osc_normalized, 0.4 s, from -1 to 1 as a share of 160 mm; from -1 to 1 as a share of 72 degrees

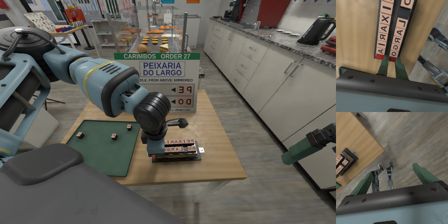R 400 -219 215, 0 0 -100, 0 -100 0, 110. L 370 144 52, 1 0 -100, -89 -45 -1, 19. Base. Camera 208 33 450, 64 29 -71, 41 -91 0

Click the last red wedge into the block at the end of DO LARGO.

[0.000, 0.000, 0.000, 0.000, 0.000, 0.000, -1.00, 0.000, 0.004, 0.022, 0.000, 0.000, 0.000, 0.38, 0.000, 0.000, 0.000]
